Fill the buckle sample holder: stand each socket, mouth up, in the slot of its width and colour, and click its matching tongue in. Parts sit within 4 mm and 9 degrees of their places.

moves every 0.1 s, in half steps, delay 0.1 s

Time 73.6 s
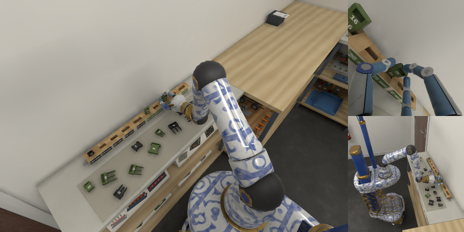C551 R484677436436519575556445562031t500466646i500499642m471519648e522587363

R561492477480512444500i501502500
R562498481476510435500t500499501i502502501m499499500
R561504487474506433500m499499499
R559506491473502435500m499499499
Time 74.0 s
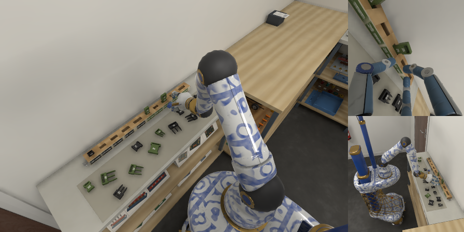C551 R497677432456554572534436569032t500465647i501501642m470519648e523571349

R556508494471498438500t500499500
R552508497470494444500
R546510499471494450500
R541508502472494458500
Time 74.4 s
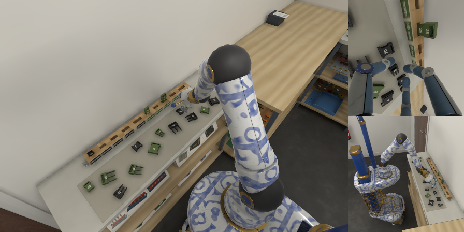C551 R507680430478578559509442581033t500464647i502501643m469518647e527566344

R535506503475494463500
R537506505471492466500
R539512503463490465500
R541516504455490466500
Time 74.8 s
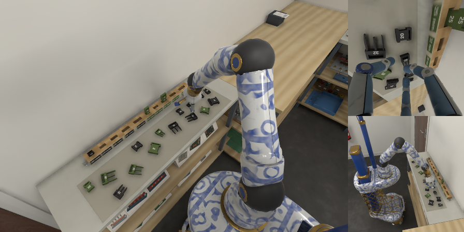C551 R517683430501593537489463592033t500464647i502501643m469518647e545569354

R541520502449490467500
R536524501450490473500
R531526502457492480500
R522528501468494488500e503562546
